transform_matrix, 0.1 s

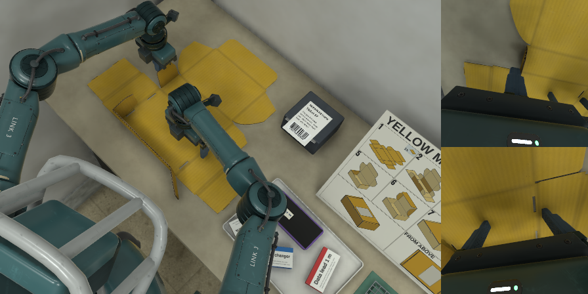R 492 81 15, 1 0 -100, -29 -96 0, 110. L 628 245 68, 4 2 -100, -31 -95 -3, 0. Base. Camera 63 -199 1072, 39 17 -91, 46 -89 3
right matrix: 0.958 -0.288 0.006 0.492 -0.288 -0.958 -0.001 0.081 0.006 -0.001 -1.000 0.015; gripper: 0.110
left matrix: 0.948 -0.315 0.043 0.628 -0.316 -0.949 0.015 0.245 0.036 -0.028 -0.999 0.068; gripper: 0.000
base: 0.000 0.000 0.000

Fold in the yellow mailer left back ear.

right matrix: 0.964 -0.264 -0.008 0.489 -0.264 -0.964 0.000 0.082 -0.008 0.002 -1.000 -0.003
left matrix: 0.949 -0.315 0.019 0.618 -0.313 -0.948 -0.050 0.213 0.033 0.042 -0.999 0.060
